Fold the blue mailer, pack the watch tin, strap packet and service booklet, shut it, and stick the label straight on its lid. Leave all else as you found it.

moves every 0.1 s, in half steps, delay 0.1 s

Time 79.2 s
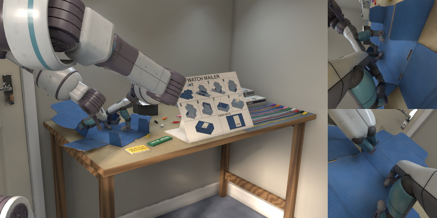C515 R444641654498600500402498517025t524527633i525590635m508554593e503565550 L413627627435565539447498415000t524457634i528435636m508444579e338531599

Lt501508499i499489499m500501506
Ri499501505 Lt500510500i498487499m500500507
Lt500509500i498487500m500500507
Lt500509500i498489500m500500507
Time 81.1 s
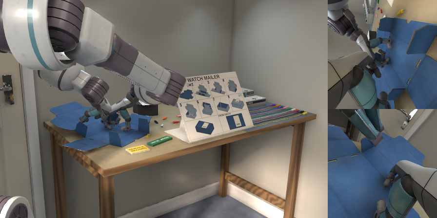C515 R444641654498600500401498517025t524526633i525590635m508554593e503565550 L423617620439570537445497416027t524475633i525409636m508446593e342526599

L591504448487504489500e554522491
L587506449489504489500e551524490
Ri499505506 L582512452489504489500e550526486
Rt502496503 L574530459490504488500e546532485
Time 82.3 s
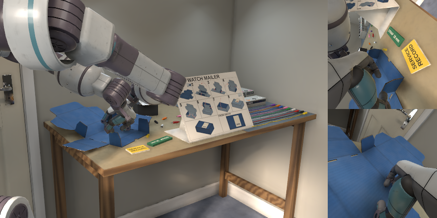C515 R444641654498600500402498517025t524526633i525590635m508554593e503565550 L450625603450581530442494419023t524472633i525412635m508446593e358538594

Rt501495503i498506506 L501568504498502501500t500497500i500505500e500550485
L504558505t500498500i500505500e491558484
Ri498507507 L501534504t500498500i501505500e491540490
Lt500497500i500505500
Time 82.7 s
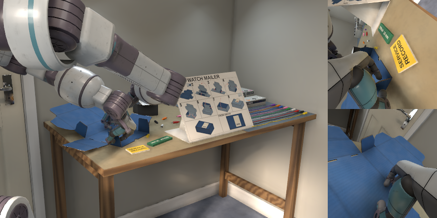C515 R444641654498600500402498517025t524526633i525590635m508554593e503565550 L449636602449581530441493419016t524469633i526418635m508446593e357548591

Lt500497500i500505500
Lt500497500i501505500
Rt501494502 Lt500496500i501505500
Ri498508506 Lt500496500i501505500
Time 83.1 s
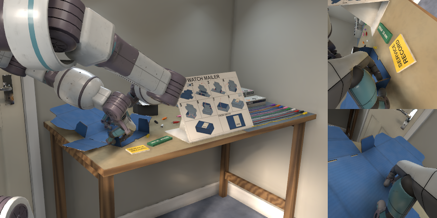C515 R444641654498600500401498517026t524526633i525590635m508554593e503565550 L449636602450581530441494419008t524464633i527425635m508446593e357548591

Lt500496500i500505500
Lt500497500i500505500
Lt500496500i500505500
Ri498508506 Lt500496500i501505500
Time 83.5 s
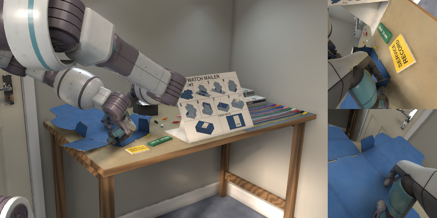C515 R444641654498600500402498517026t524525633i525590635m508554593e503565550 L449636602450581530441494419002t524460633i527430635m508446593e357548592

Ri498509506 Lt500495500i501505500
L500502508496500493500t500495500
L493492512484500473500t500500499i500501500
L484486519474500458500t501496498i501505497m500500499
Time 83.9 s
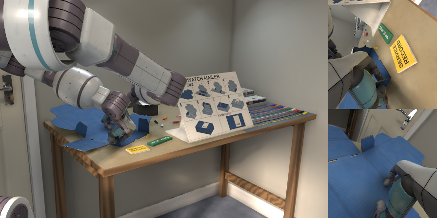C515 R444641654497600500402497517027t524526633i524592635m508554593e503565550 L449634603460588525440495420000t524457633i528434636m508446593e351548593

L477482523468500453500t501491495i502510494m500501496e365506508
L477486523468500451500t501485492i502513491e363512499
L477490523469500448500t501487493m500500496e364518488
Rt501496502 L477492521467500449500t501485493i502514492m500500496e366524479
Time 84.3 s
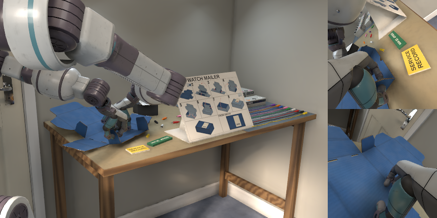C515 R444641654498600501402498517027t524525633i525591635m508554593e503565549 L446632606490599506440499420000t526456633i530435635m508445589e323551593

Ri499507506 L473494524467500449500t500485493i501514491m500500496e374528471
L472498526469500448500m500500496e382528464
Rt501496501 L470502527469500448500i503512492m500500496
L471508529467500449500
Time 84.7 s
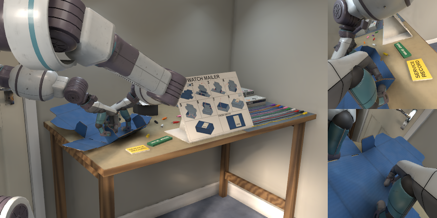C515 R444641654497600501402497517027t525525633i525592635m508554593e503565549 L443630608526595484440503420000t526456633i528437635m508444587e300556586

L471512529467500449500
Rt500497501 L473516528470500450500m500500496e445494482
Rt500497500i499506506 L476518527473498456500e470466504
L478520525477498461500
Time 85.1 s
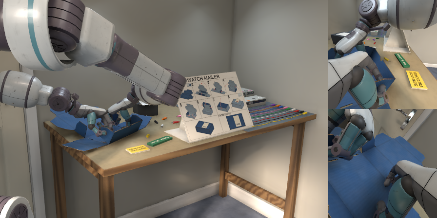C515 R444641654497600501402497517028t525525633i525592635m508554593e503565549 L439630610556575466441507420000t526456633i528437635m508442584e289555582

R508524492 L484518523482498472500m500500497
R508478492e524478495 L491512519
R508446492498502492500t499501501e535464492
R510424493500510494500t499503501i500499500 L497506505500500500500
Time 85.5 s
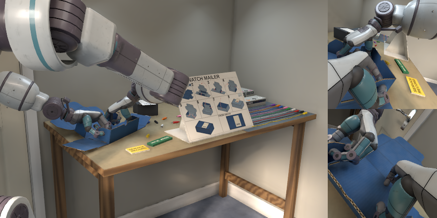C515 R446635653499600500402500518033t525523633i523597641m508554593e508562548 L437631613565565460443508419000t527456634i528438634m508442582e290547587

R513438486498520494500i501495495 L498506499t498484492m500501498
R514464484497530497500t500502500i501494495
R518484483497536497500
R520490484497538497500 Lm500502499
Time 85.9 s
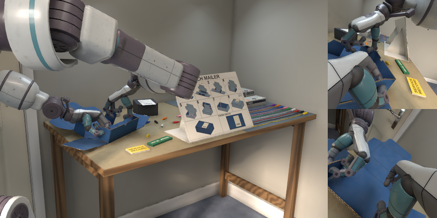C515 R449624650503600499407503538027t524526634i525591636m508554593e517557542 L437631613565565461442508419000t526456634i528438635m508442581e290546587

R522492483497538497500
R526494480497536497500e538482465
R545502469497524497500e543482459
R571512455496510495500e546486450 Lm501502499
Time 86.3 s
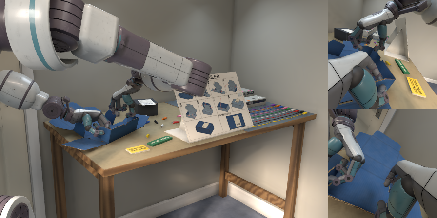C515 R456621645505600496420507559026t524526634i525591636m508554593e525552535 L437631614565565461442508419000t527456634i528438635m508443580e290546587

R563518460e534492457
R532510481498500499500e516496481
hold
hold
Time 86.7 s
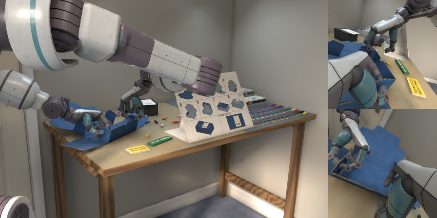C515 R464623640507600495420509560026t524526634i525591636m508554593e530551529 L437631613565565461443508419000t527456633i528438635m509443579e290546587

hold
hold
R501506498
R499508496
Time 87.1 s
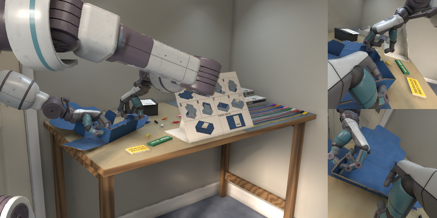C515 R464623640507600494420509560026t524526634i525591636m508554593e530551529 L437631614565565461443508419000t527456634i528437635m509444578e290546587

hold
hold
hold
R492532515493496491500t500502500i500497500 Lt498484491
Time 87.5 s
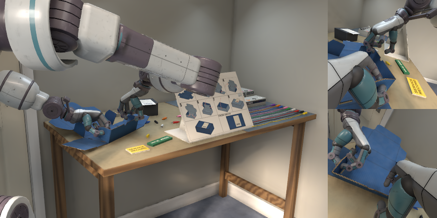C515 R464624640508600494420510560026t524526634i525591636m508554593e530551529 L437631614565565461443508419000t527456634i528437635m509444578e290546587

R482562526486492481500t500505500i501494500
R473580524483492476500
R480576518482496474500t500504500i501494500
R488562508489500482500i500495500
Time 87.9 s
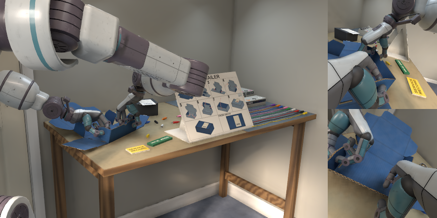C515 R460637644523596484421528554019t524530634i526585636m508554593e518555542 L437631614565565460443508419000t527456633i528437635m509444578e290546587

R496540501i500495500
R505532495t500502500i500497501
R507532494t500498499i500497501
hold
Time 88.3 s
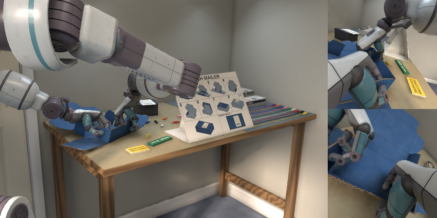C515 R459639645523596485421528555014t524531634i527577634m508554593e516557543 L437631613565565461443508418000t526455633i528437635m509444578e290546587

Ri500498502
Ri500498502
Ri500498502
Ri500497501
Ri500497501
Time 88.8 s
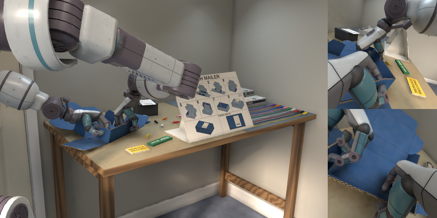C515 R458639645522596485421527555015t524528633i527574634m508554593e516557543 L437631613566564461443508418000t526455633i528437635m509444578e290546587

hold
Ri500497501
Lt497485491
hold
Ri500496501
hold
Lt497489494i502510495
Ri500496500 Lt499496498i501503498
Ri500496500 Lt500501500i500499500m500500501
hold
Ri500496501 Lt500501500
